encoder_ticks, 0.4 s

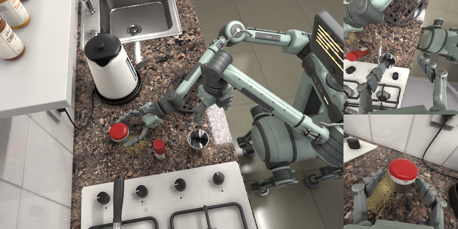R joints 109 9 -123 60 -126 27 77, 891 13 21, 90 23 -38, 24 -97 0, 95. L joints 137 15 -111 61 -47 106 -25, 563 79 185, 0 0 -100, -93 -37 0, 91. Torso joints 231. Camera 700 476 940, -1 -49 -87, -99 15 -7
3292,2147,653,2729,614,2358,2924,95,3603,2224,781,2745,1508,3253,1766,91,231

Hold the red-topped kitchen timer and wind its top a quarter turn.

3330,2193,668,2828,578,2401,2960,95,3604,2224,782,2745,1509,3254,1766,91,231
